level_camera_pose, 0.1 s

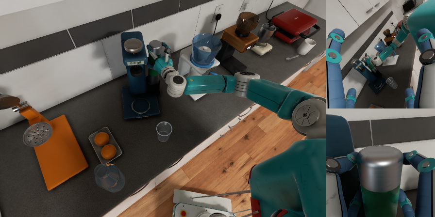R -12 491 609, -41 0 91, 60 75 27, 78, tips 0 -46 123, 44 0 123, 0 45 123, -45 0 123. L 45 213 -145, 41 7 91, 90 -18 -39, 126, tips 0 73 123, 73 0 123, 0 -73 123, -73 0 123. Camera 772, 4 85 53, 100 -5 0
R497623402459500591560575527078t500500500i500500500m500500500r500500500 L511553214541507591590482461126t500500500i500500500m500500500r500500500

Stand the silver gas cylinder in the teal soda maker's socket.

R497623402459499591560575528063t500516498i475501495m498474495r526501495
